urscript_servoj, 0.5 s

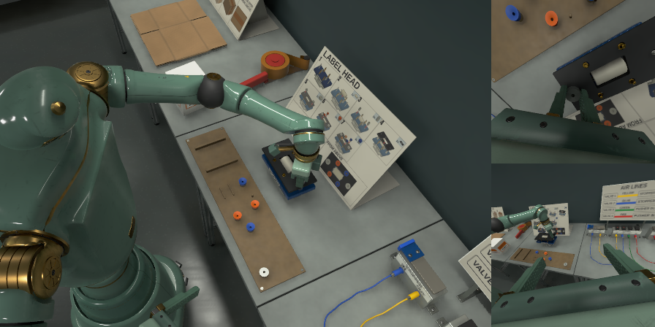R joints 13 69 33 125 -96 83 -37, 416 -321 1261, 64 65 -41, 73 -68 5, 110. L joints 81 17 -73 54 -145 112 163, 612 167 958, 1 0 -100, 26 97 0, 25. Torso joints 355. Base. Camera 473 -530 2000, -2 58 -81, 100 3 0
servoj([0.2341, 1.2035, 0.5765, 2.1836, -1.6759, 1.4454, -0.6501]) # right
rq_move(0) # right
servoj([1.4200, 0.3026, -1.2654, 0.9491, -2.5394, 1.9495, 2.8439]) # left
rq_move(198) # left
set_torso([0.355])
set_base([0.000, 0.000, 0.0000])

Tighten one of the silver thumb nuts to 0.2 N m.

servoj([0.2325, 1.2019, 0.5791, 2.1830, -1.6762, 1.4474, -0.6522]) # right
servoj([1.4490, 0.3069, -1.3315, 0.9495, -2.4651, 1.9123, 2.4647]) # left
rq_move(255) # left
set_base([0.000, 0.000, -0.0001])
